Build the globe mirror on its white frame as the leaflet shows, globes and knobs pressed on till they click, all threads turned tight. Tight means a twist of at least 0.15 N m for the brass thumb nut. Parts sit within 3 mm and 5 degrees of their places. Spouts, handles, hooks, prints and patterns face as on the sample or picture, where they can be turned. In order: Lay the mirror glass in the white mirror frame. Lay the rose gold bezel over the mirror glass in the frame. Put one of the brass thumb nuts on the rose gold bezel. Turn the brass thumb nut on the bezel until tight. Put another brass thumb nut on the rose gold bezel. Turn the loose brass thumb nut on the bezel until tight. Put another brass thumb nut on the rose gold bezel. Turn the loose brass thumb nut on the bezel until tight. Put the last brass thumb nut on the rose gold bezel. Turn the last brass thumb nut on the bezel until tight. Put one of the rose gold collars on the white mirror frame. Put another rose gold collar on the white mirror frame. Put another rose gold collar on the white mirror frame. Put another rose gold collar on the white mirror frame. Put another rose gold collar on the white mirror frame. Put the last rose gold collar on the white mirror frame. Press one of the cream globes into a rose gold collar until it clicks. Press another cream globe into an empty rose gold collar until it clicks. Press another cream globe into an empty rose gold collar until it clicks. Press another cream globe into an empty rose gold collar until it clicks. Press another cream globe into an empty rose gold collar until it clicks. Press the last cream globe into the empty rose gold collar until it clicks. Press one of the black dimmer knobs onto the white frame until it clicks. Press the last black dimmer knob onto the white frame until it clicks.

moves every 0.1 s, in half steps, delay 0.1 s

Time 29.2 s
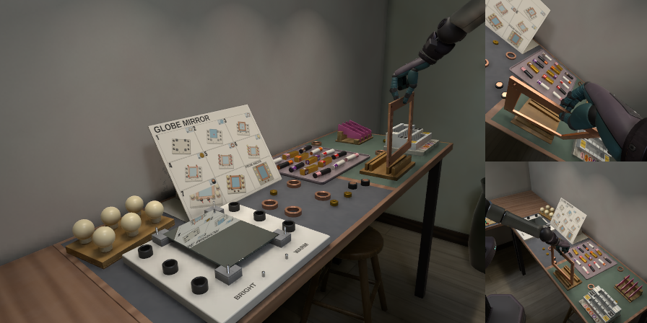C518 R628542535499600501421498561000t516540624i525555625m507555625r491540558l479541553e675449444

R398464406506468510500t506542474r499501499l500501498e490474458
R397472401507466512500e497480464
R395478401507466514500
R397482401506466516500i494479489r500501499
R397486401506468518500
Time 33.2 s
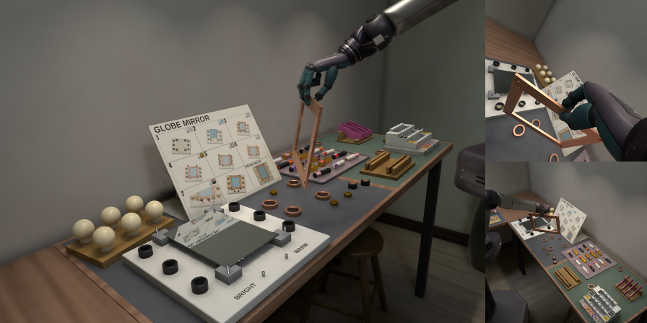C518 R545532477469595498405469493000t516541624i522556625m507555625r490543555l478542551e657449449

R438496443500480500500
R409494419500472500500
R399494410500470500500
R398494408500470498500
R398494406501470496500
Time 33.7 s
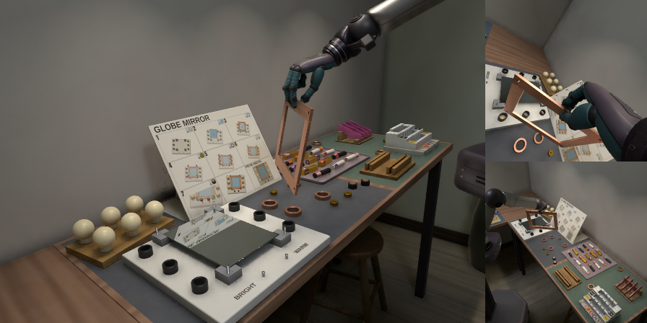C518 R529532462471595493408470477000t516541624i522556625m507555625r490543555l478542551e644451452

R396496405503468495500
R396496405504468493500
R396498405504468493500
R396498405504468493500
R396500405503470495500
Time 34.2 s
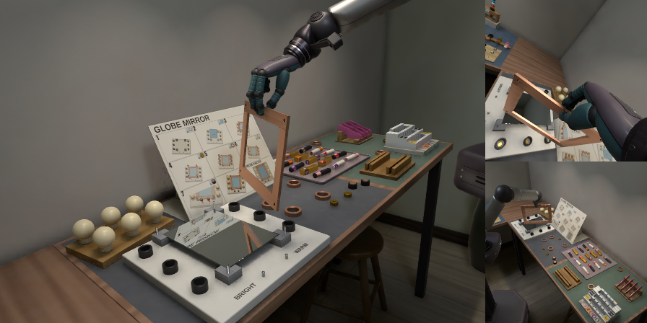C518 R509532445477597489413475458000t516541624i522556625m507555625r490543555l478542551e621455452

R396500405503470495500
R396504405503470497500
R398506406503468497500
R400510406502468499500
R403514409502470500500
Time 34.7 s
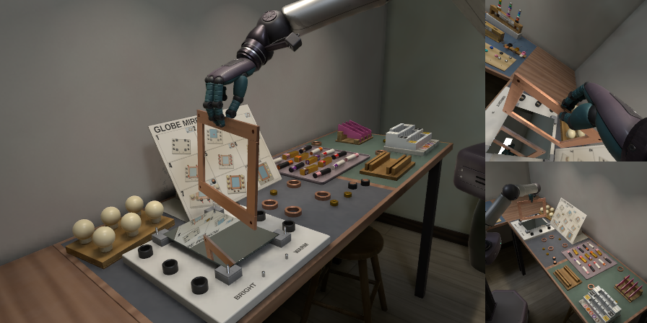C518 R485533423485598486425479437000t516541624i522556625m507555625r490543555l478542551e597466447

R415524420501476502500
R434530436500482502500
R461524459
hold
hold
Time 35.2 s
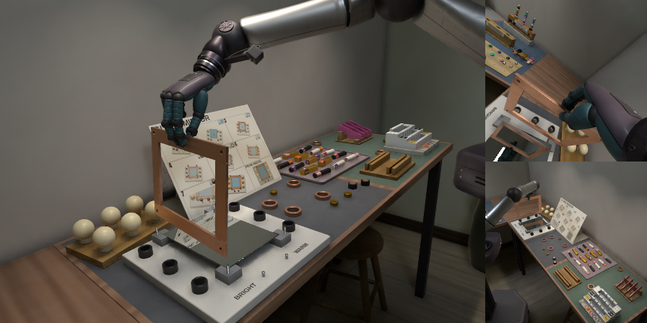C518 R472539412486598485434479428000t516541624i522556625m507555625r490543555l478542551e582478441

R500496498
Rt504540476
hold
hold
R504496499
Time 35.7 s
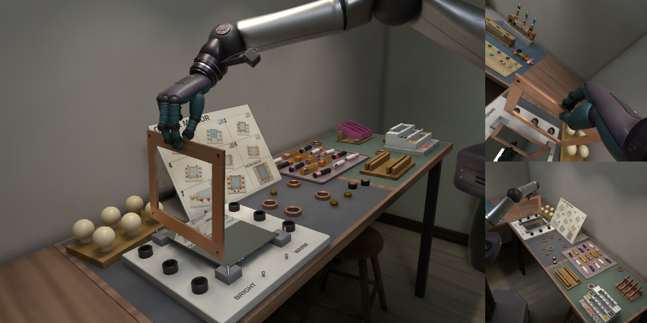C518 R471539411486598485434479428000t515541624i522556625m507555625r490543555l478542551e582479441

hold
hold
hold
hold
hold
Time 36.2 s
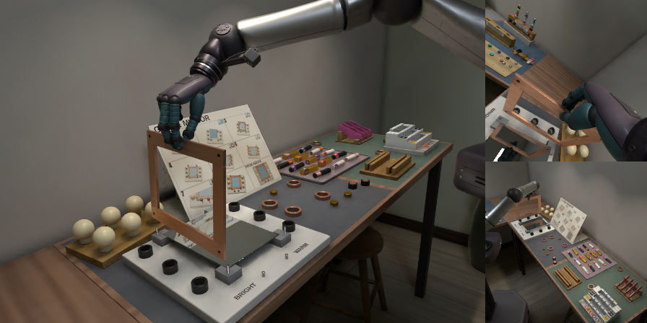C518 R471539411486598484434479428000t515541624i522556625m507555625r490543555l478542551e582479441

R504494499
hold
hold
hold
R494510490500492500500
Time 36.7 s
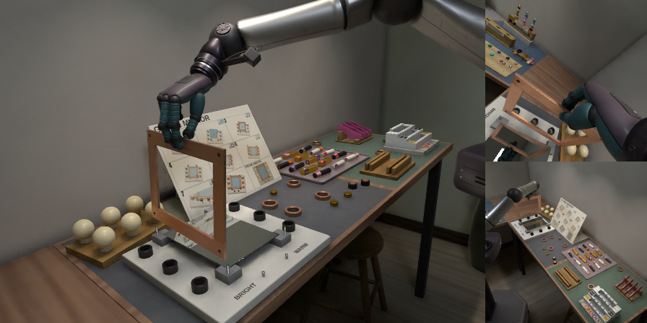C518 R472538411486598485434479428000t515541624i522556625m507555625r490543555l478542551e582478441

R488522482500486500500
R486534482500486500500
R491540487
R500542494
R503540497
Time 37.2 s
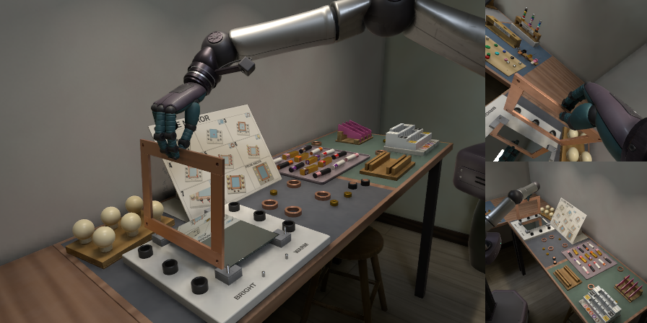C518 R469545409487598484439479424000t515541624i522556625m507555625r490543555l478542551e577485440

R503528497
R502514499t504539477m498479487
hold
hold
hold
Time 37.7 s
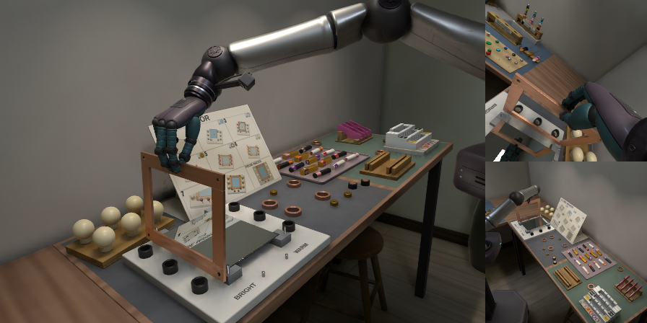C518 R469550409487598484439479424000t515541624i522556625m506555625r490543555l478542551e577487440

hold
R503496497500498500500
hold
hold
hold
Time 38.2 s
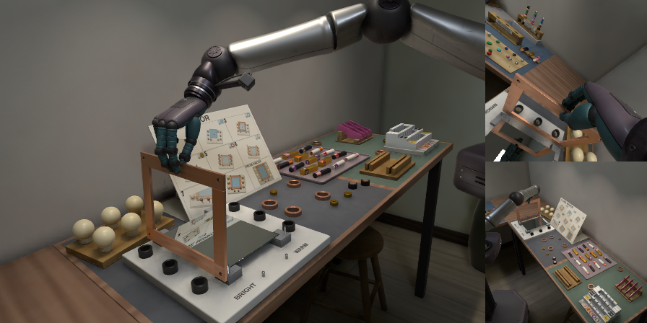C518 R469550409488598483440479423000t515541624i522556625m506555625r490543555l478542551e576487440

hold
R514498512495500505500
R527502525487500511500
R548508547479502517500
R562514563472504522500e573514601
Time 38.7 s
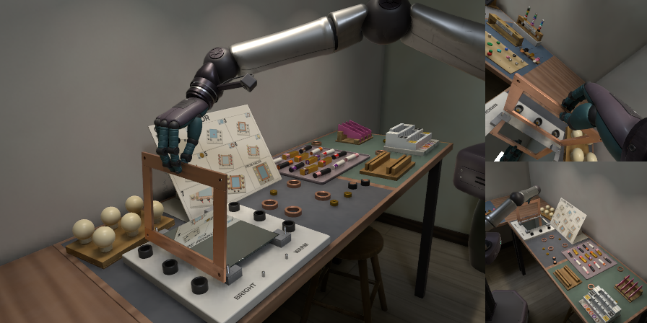C518 R471550411484597480440474424000t515541624i522556625m506555625r490543555l478542551e581487447

R572522572469506525500
R574528575466506526500
R572536572466508526500
R569542569466506526500
R564548564468506527500
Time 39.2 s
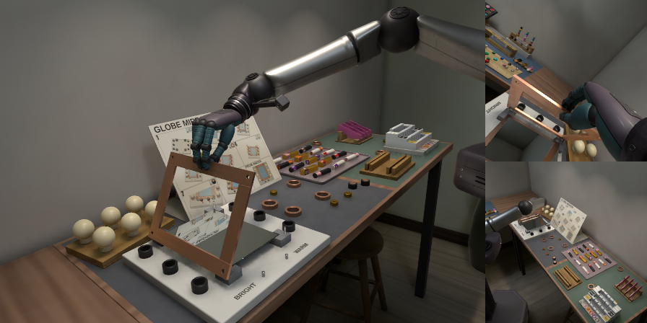C518 R484556425467585460444448435000t515540624i522555625m506555625r490543555l478542551e599498470

R555550558473502524500
R538538539481502518500
hold
hold
R504500499
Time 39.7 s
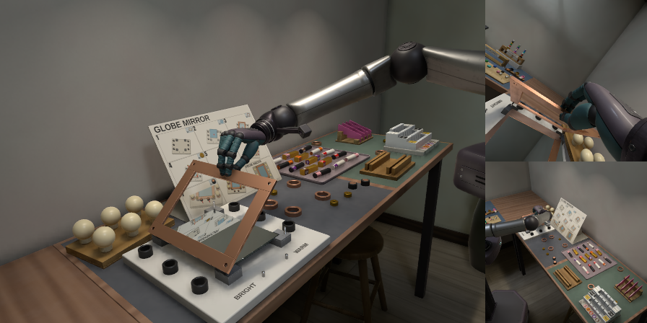C518 R492563434455573448452431446000t514540624i522555625m506555625r490543555l478542551e608513478

hold
hold
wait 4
R512516509502502499500t503535482i498483492m499483491
R520534518502504500500t501527488i499487495m499487494
R527548523t500522491i498493497m499490495
